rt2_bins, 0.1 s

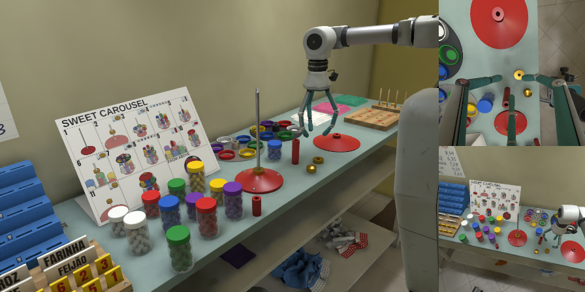R 539 -455 102, -2 2 -100, -79 61 3, 53, tips 0 -32 200, 28 17 199, -29 16 200. Base. Camera -36 434 527, 70 -58 -41, -66 -75 -6

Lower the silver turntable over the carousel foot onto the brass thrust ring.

0 145 130 126 132 131 99 177 128 128 128 128 128 128 128 128 128 128 128 128
